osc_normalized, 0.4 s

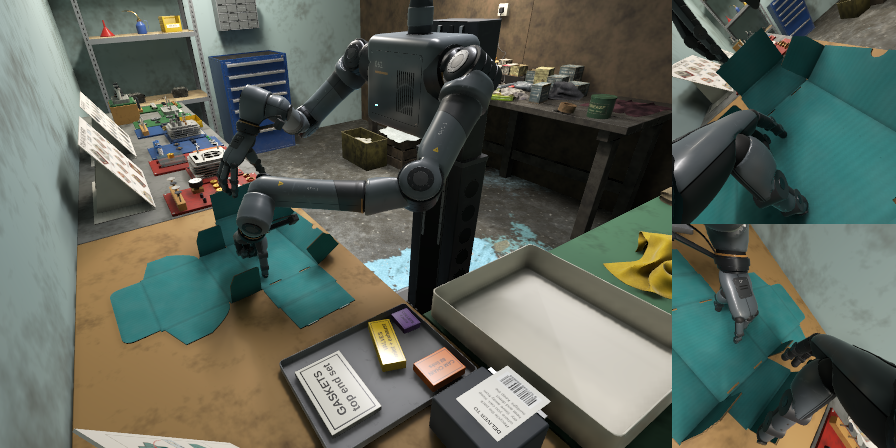R 528 -140 168, -15 -15 -98, 94 28 -19, 95, tips 17 -9 123, 29 101 125, 6 103 124, -18 103 121. L 585 32 17, 1 -1 -100, -3 100 -1, 59, tips 16 5 123, 28 -97 125, 6 -44 74, -13 -41 66. Base. Camera 797 857 597, -42 -76 -50, -86 50 -5

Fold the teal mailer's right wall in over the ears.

[-0.226, 0.121, -0.079, -0.063, -0.227, -0.222, -0.87, 0.001, 0.014, 0.001, 0.000, -0.018, 0.003, 0.000, -0.006, 0.000, 0.001, -0.007, 0.000, 0.000, 0.000, 0.000, 0.000, 0.000, 0.000, 0.09, 0.000, 0.000, 0.000, 0.000, 0.000, 0.000, 0.000, 0.000, 0.000, 0.000, 0.000, 0.000, 0.000, 0.000, 0.000]
